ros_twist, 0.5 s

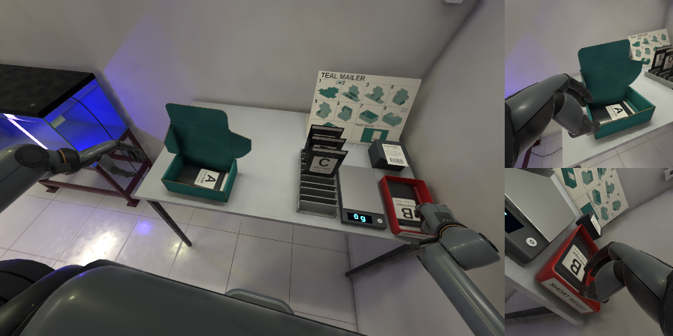R 495 -472 844, 20 -34 -92, 98 5 19, 29, tips 17 25 124, 26 70 125, 6 70 124, -15 71 121. L 395 441 1003, 18 -49 -85, -98 -5 -18, 40, tips 17 -19 123, 26 -75 125, 6 -75 124, -15 -75 121. Base. Camera 123 17 1463, 59 14 -79, 23 -97 0

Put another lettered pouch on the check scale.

right_twist: {linear: {x: -0.003, y: 0.002, z: 0.150}, angular: {x: -0.01, y: 0.28, z: 0.00}}
right_gripper: {position: 0.034}
right_thumb: {thumb_x: 0.000, thumb_y: -0.005, thumb_z: 0.000}
right_index: {index_x: 0.001, index_y: 0.006, index_z: 0.000}
right_middle: {middle_x: 0.000, middle_y: 0.008, middle_z: -0.001}
right_ring: {ring_x: -0.001, ring_y: 0.006, ring_z: 0.000}
left_twist: {linear: {x: 0.000, y: 0.000, z: 0.000}, angular: {x: 0.00, y: 0.00, z: 0.00}}
left_gripper: {position: 0.040}
left_thumb: {thumb_x: 0.000, thumb_y: 0.000, thumb_z: 0.000}
left_index: {index_x: 0.000, index_y: 0.000, index_z: 0.000}
left_middle: {middle_x: 0.000, middle_y: 0.000, middle_z: 0.000}
left_ring: {ring_x: 0.000, ring_y: 0.000, ring_z: 0.000}
cmd_vel: {linear: {x: 0.000, y: 0.000}, angular: {z: 0.000}}
